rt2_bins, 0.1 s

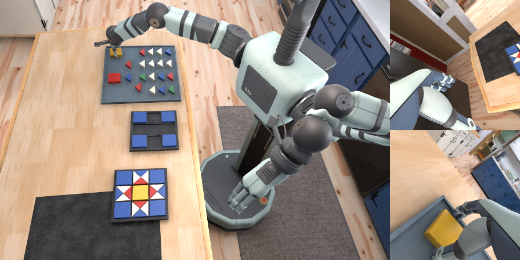R 373 -732 27, 1 -1 -100, -39 -92 0, 67, tips 13 0 105, 20 79 106, 5 79 105, -8 34 55. L 474 281 412, -1 1 -100, -100 0 1, 81, tips 13 10 103, 18 -89 104, 3 -89 105, -11 -90 102. Base. Camera 760 390 1021, -38 -42 -82, -82 57 8

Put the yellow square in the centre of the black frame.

0 127 128 127 128 128 128 43 128 128 128 128 128 128 128 128 128 128 128 128 128 128 128 128 128 128 0 128 128 128 128 128 128 128 128 128 128 128 128 128 128 128
